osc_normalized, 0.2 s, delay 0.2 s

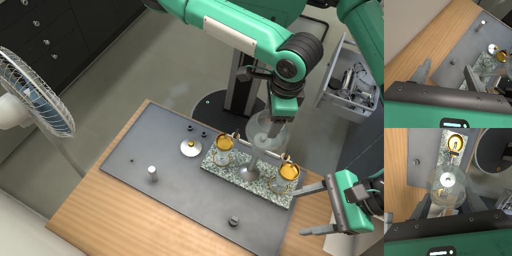R 600 159 351, 0 0 -100, -95 -31 0, 72. L 791 277 323, 24 -63 -74, -93 -36 1, 70. Base. Camera 1035 119 925, -50 -20 -84, -36 93 0

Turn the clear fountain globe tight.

[0.000, 0.000, 0.000, 0.000, 0.000, 0.000, -0.59, 0.000, 0.000, 0.000, 0.000, 0.000, 0.000, -0.28, 0.000, 0.000, 0.000]
